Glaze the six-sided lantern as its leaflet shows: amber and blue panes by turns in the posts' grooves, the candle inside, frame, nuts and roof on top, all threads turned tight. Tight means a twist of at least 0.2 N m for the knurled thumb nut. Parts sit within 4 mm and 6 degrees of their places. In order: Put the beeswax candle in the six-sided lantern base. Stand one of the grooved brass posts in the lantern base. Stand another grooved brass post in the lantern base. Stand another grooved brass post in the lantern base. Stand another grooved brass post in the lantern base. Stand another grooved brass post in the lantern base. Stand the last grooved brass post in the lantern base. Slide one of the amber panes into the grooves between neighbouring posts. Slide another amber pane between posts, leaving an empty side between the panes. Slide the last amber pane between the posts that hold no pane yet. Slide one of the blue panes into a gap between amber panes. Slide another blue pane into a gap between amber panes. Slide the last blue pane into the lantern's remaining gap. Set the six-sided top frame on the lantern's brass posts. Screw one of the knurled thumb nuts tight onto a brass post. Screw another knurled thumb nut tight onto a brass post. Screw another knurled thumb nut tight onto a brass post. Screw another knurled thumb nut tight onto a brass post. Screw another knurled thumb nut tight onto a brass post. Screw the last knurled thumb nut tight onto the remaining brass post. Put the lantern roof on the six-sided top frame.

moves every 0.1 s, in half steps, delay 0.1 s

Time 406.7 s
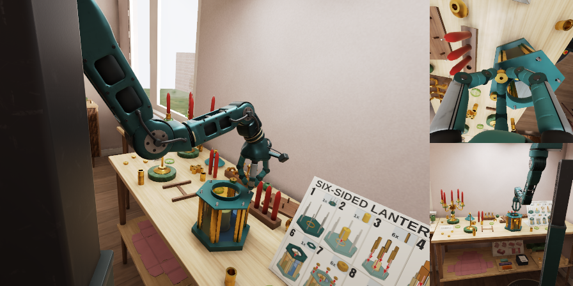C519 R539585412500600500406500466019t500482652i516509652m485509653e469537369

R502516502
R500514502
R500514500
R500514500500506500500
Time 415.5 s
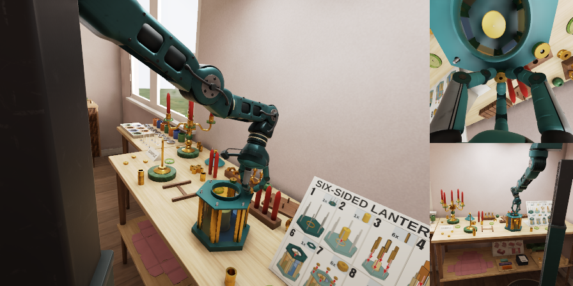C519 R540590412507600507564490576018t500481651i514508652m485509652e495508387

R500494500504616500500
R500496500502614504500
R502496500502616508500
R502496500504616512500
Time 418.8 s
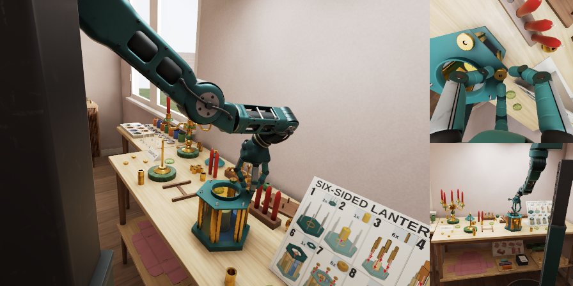C519 R540587412504600499593496463031t500476652i521512652m480512652e497513377

R496498500498386490500
R498498500500386492500
R500498500500386496500
R500498500498386498500
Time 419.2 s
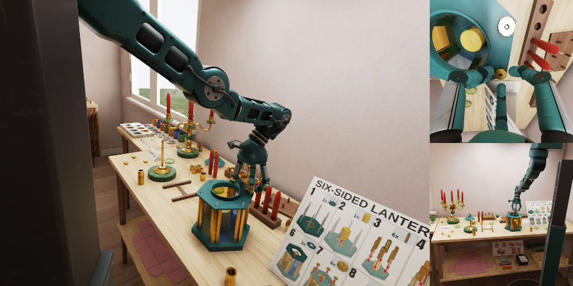C519 R540587412508600505589490545031t500476652i521512652m479512652e497508384

R502500500498386500500
R500502500494386502500
R500502502490386504500
R498502502488386502500
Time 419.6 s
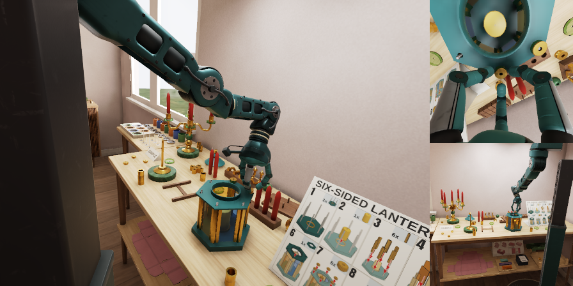C519 R540587412501600506526494596031t500476652i521512652m479512652e492510388

R500502504490388500500
R498502502494386498500
R498502500496386496500
R498502498498386496500
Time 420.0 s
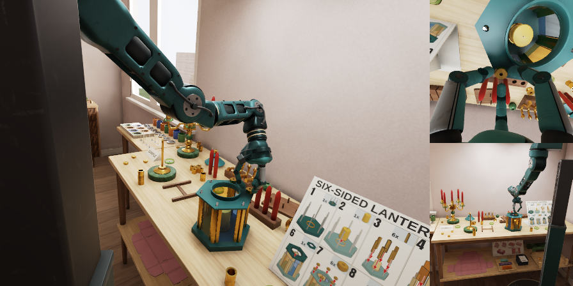C519 R540587412499600501446499584031t500476652i521512652m479512652e480524384

R498502498500386498500
R498504498500386500500
R500508498500386500500
R500510500502386500500
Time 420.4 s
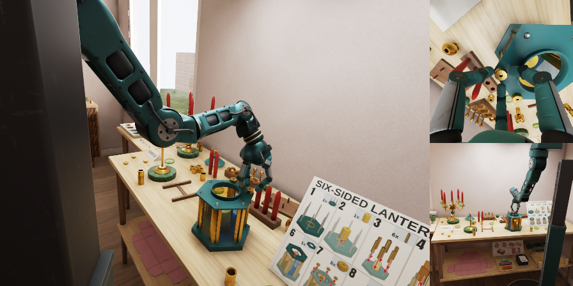C519 R539588412499600499401499515031t500476652i521512652m479512652e471534374

R500510500502394500500
R502506500502434498500
R500502500502476498500
R500500500
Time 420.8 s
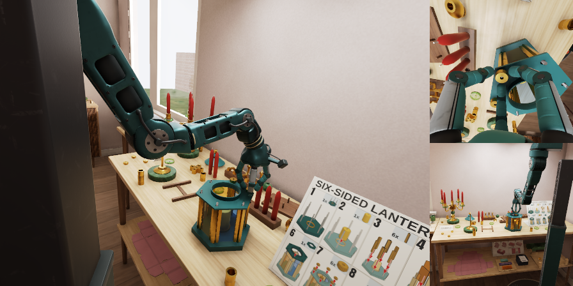C519 R540589412500600500406500465031t500476652i521512652m479512652e469537369

hold
Rt500502500i498499500m502499500
Rt500505500i496497500m504498500
R498500498500502500500
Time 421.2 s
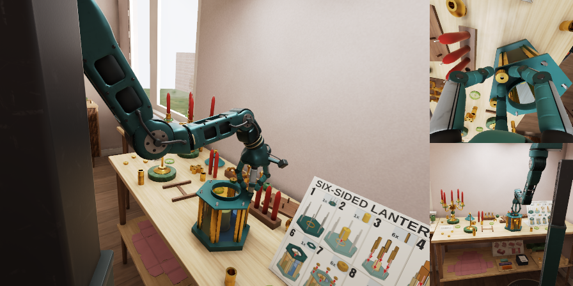C519 R540589412500600500406500465028t500478652i519511653m481511652e469537369

R498500500500504500500t500505500i496498500m504498500
R498500500500510502500t500502500i496498499m503498499
R498500500500546502500t500507497i489494495m510494495
R498502500500586500500t500513494i483490490m516491491
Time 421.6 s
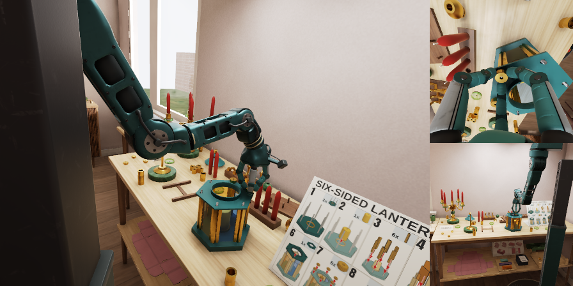C519 R539589412499600500402499480021t500481653i516509652m484509652e469537370

R500500502500606500500t500514493
R500500502500612500500t500512494i486492492m514492492
R500500502498614500500
R500498502498616500500t500512494
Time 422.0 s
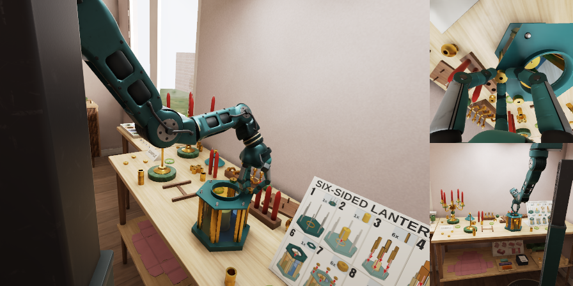C519 R539590412500600501418499557019t500482652i515509652m485509651e475530379

R502498502500614502500t500513493i485491491m515491491
R502498502502614502500t500514493i485491491m515491491
R502498500506614502500i484490490m515490491
R500496500508614502500t500515493i483489490m516490491
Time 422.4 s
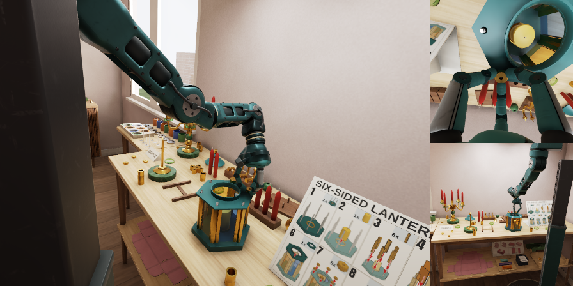C519 R540590412500600503487498599018t500482652i515509652m485509651e487516388

R500496500512614500500m516490491
R500496498512616498500i483489489m516490490
R500494500510616496500i483489489m516489490
R500494500506614496500i483489489m516489490
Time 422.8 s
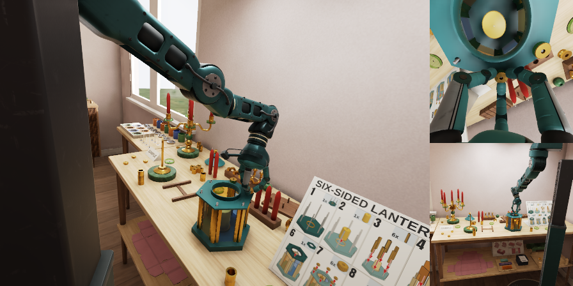C519 R539590412507600506565491575019t500482652i515509652m485509651e496507387

R500496502504614500500
R500496502504616504500
R502496502502616508500i483489490m517489490
R502496500504614510500i483489490m517489490
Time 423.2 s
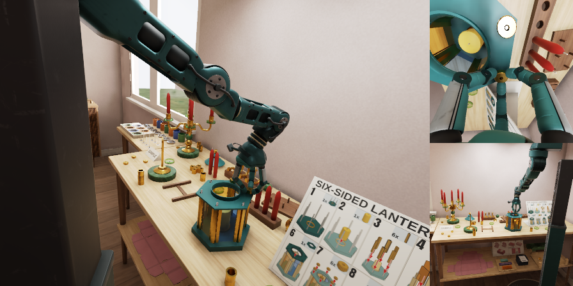C519 R539590412508600499600492502019t500482652i515509652m485509651e498507382

R504498500506614510500i483489489m516489490
R502498500508616508500i483489489m516489490
R502498500508616504500t500514493i484489490m515489491
R502498500506614502500i484489490m515489491
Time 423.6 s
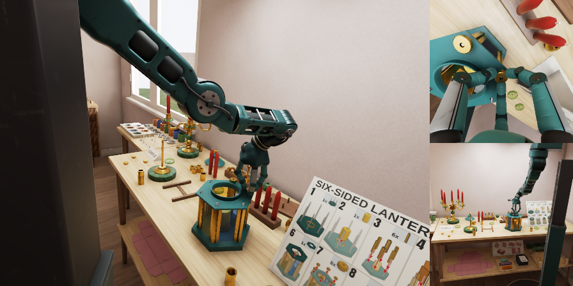C519 R540590412501600498568498427018t500482652i515509652m485509651e492520373

R500498500504614500500i484489490m515489491
R500498500504616498500i484489490m515489491
R500498500502616496500i484489490m515489491
R500498500502616498500i484489490m515489491
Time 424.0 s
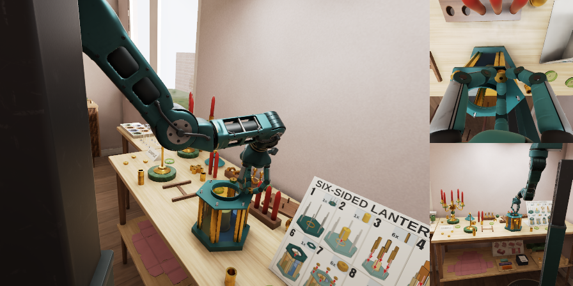C519 R540590412499600499491498400018t500482652i515509652m485509651e479532367

R498498500502614498500i484489490m515489490
R500498500502606496500i484488490m515489490
R500496502502568496500t500515492i484488490m515489490
Ri484488490m515489491
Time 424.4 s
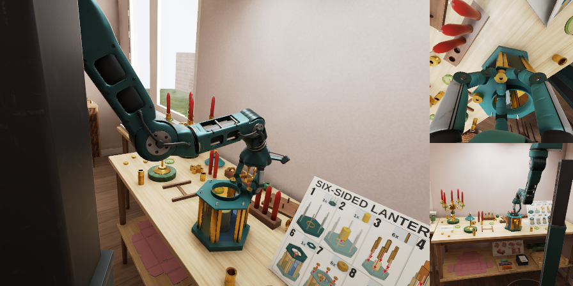C519 R540590412499600500428499430018t500482652i515509652m485509651e470537366

R500496502500504498500i484488489m515488490
Ri484488489m515488490
Ri484488489m515488490
Ri484487490m515488491
Ri484487490m515488491
Rt500508497i492493496m508494496
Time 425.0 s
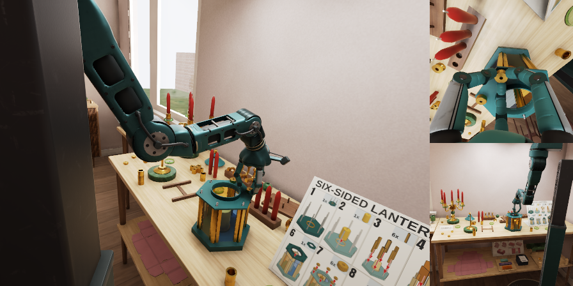C519 R540590412500600500427500431019t500482652i515509652m485509651e470537366

R500498500500498500500t500499500i499500500m501500500
R500496500500474500500i501500500m499500500
R500492500500432500500t500499499i501501499m499501499
R500490500500402500500t500498499i501501499m498501499
R502490500500390500500t500497500i501501499m498501500
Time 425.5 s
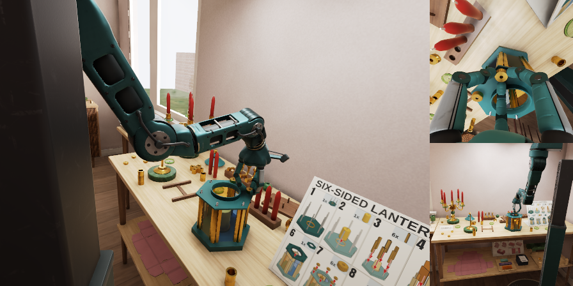C519 R539589412500600500453500412023t500480651i517510652m483510651e474535366

R502496498500388502500t500498500i502501500m498501500
R502498498500388502500t500498501i503502501m498501501
R500500500500388502500m497501501
R500500500500388500500
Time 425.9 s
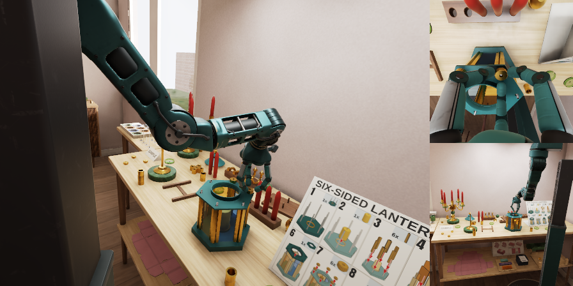C519 R540588412500600500533499406028t500477652i519511652m481511652e487526369

R500498500498388498500t500499500
R498498502496388496500t500499500
R498498502494388494500
R498496500496388490500
